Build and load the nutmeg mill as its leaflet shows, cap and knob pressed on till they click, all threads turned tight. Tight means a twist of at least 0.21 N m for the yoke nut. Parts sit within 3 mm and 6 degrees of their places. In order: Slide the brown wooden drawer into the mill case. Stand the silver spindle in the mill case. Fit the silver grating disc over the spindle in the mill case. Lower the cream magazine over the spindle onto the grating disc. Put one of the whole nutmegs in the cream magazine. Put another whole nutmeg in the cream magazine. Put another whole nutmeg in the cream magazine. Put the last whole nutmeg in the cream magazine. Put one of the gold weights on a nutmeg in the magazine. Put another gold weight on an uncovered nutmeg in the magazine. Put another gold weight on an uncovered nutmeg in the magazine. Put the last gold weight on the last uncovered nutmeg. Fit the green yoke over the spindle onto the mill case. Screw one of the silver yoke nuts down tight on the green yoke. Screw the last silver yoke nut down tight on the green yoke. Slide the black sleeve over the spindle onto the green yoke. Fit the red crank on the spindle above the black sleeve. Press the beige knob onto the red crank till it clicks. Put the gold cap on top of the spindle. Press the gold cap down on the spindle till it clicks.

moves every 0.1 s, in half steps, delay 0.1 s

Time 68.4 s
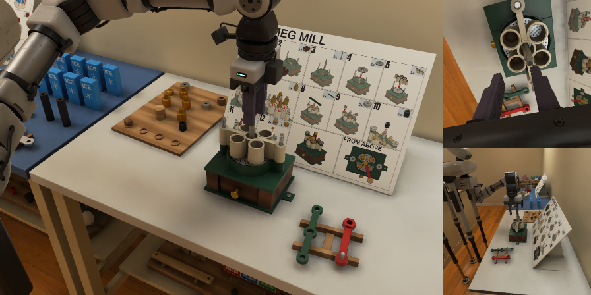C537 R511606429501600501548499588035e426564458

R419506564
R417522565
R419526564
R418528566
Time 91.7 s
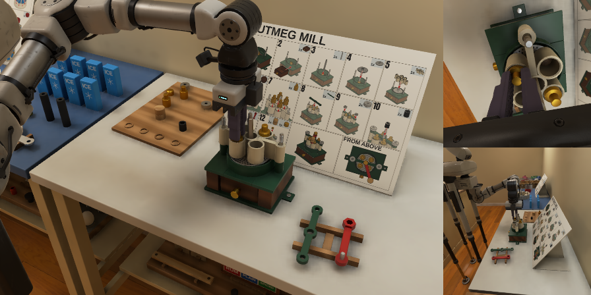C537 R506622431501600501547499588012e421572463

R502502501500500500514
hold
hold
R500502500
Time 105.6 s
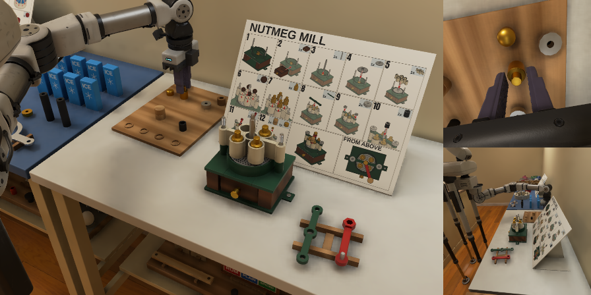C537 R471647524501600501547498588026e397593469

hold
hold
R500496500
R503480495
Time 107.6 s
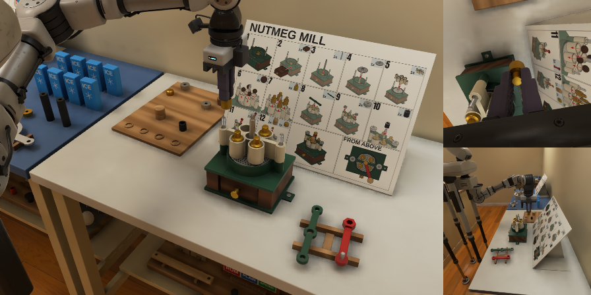C537 R503616457500600501547499588012e415572464

R542478415
R528502440
R515522465
R507522488
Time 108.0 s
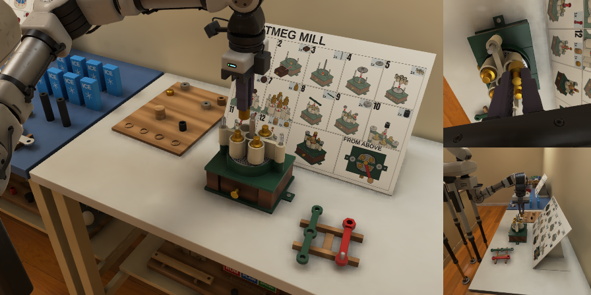C537 R511614441501600501547499588012e423570461

R502508497
R500500500
hold
hold
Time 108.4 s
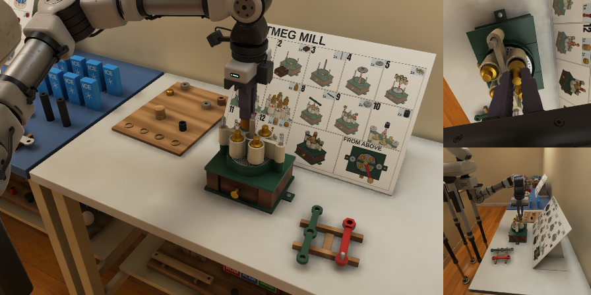C537 R511616440501600501547499588012e424571461

hold
R500502500
R500506500
R500510500
R499512502
R500512500
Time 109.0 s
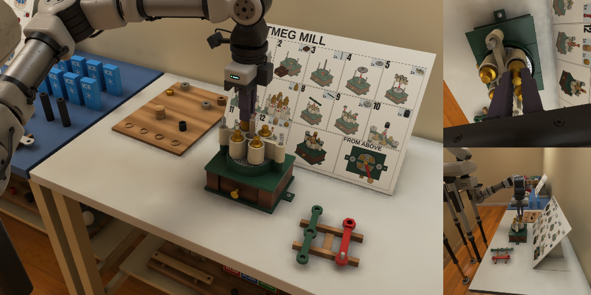C537 R511617440501600501547499588012e424572462

R500510500
R500510500500502500500
R500510500
R500512500
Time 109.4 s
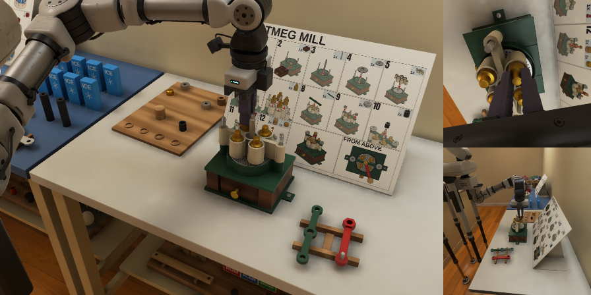C537 R511620440501600501548499588012e424573462

R500512500
R500508500
hold
R500500500
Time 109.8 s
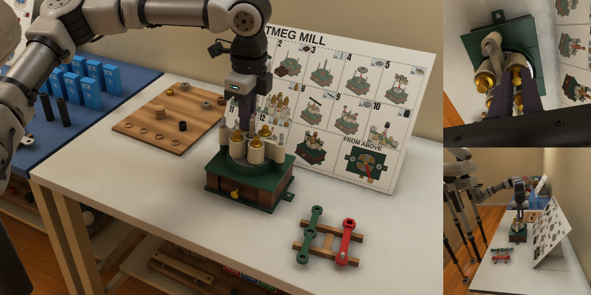C537 R511622440501600501548499588012e424574462

hold
hold
R500500500
R500500500500500500525
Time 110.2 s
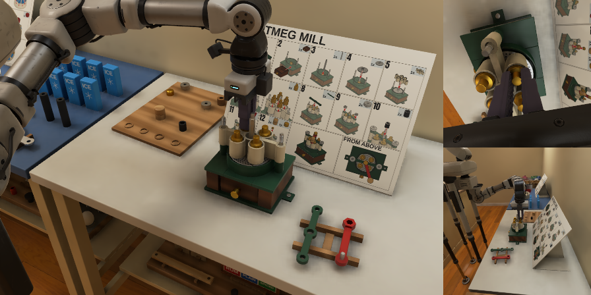C537 R511622440501600501548499588012e424574462

hold
hold
hold
hold
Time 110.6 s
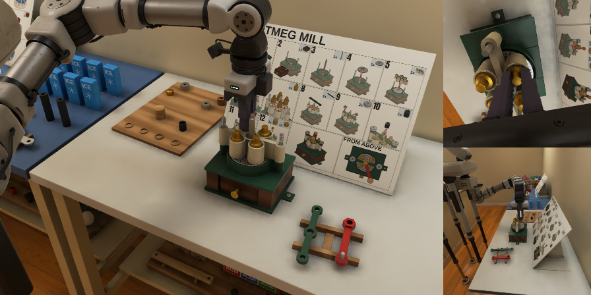C537 R511622440501600501548499588024e424574462

hold
hold
hold
R500496500
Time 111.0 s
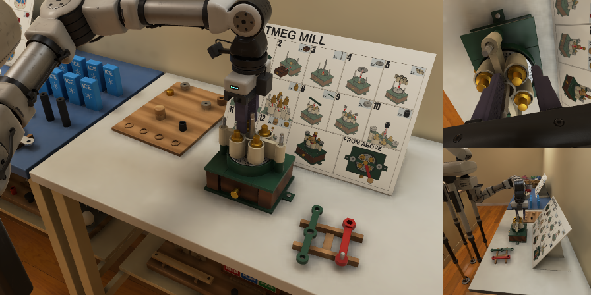C537 R511622440501600501548499588037e424574462

R500476500
R501450498
R505426491500504500500
R515422478500514500500
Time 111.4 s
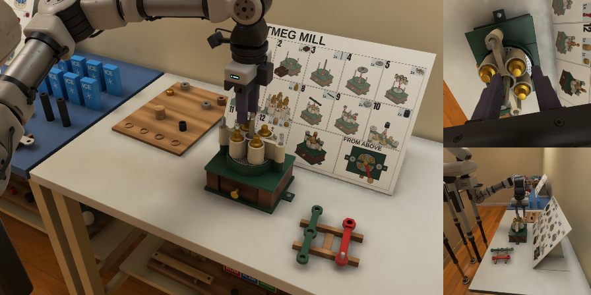C537 R512612440501600501548499587037e424569461

R532456449500536500500
R545500425499558502500
R550526420499568502500
R545534426500572500500
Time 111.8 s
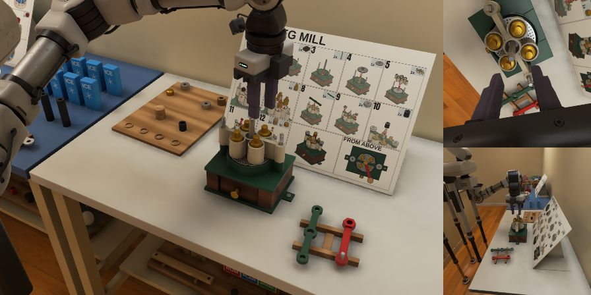C537 R520609426500600500577500563037e437569456

R540534431501572498500
R539534432501572498500
R541536433500572500500
R542542432500570500500
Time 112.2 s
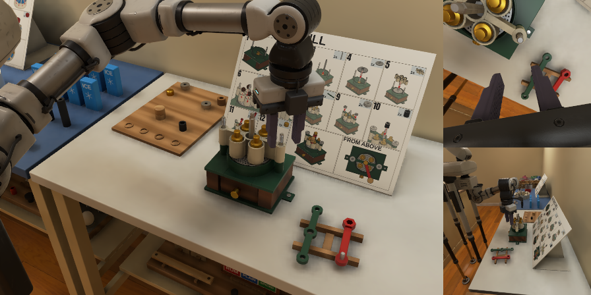C537 R529616411501600501599499514037e449575451

R543554430500566500500
R540566431500558500500
R534580441500544500500
R525584457498528499500
